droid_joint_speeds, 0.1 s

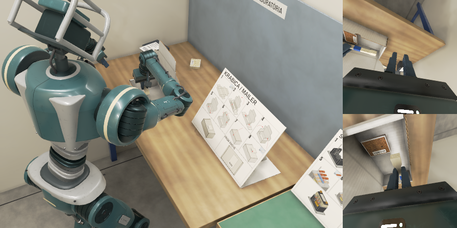R joints 64 3 -71 70 58 -76 6, 532 88 118, 19 28 -94, -82 57 0, 9. L joints 32 52 -26 114 50 -87 19, 500 297 185, 48 -6 -88, 27 96 8, 18. Torso joints 427. Base. Camera -567 -778 1136, 64 41 -65, 55 -84 1

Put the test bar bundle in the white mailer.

[-0.29, -0.12, -0.14, -0.41, -0.18, 0.42, -0.19, 0.94, 0.00, 0.00, 0.00, -0.02, 0.01, 0.01, -0.01, 0.84, -0.001, 0.000, 0.000, 0.00]
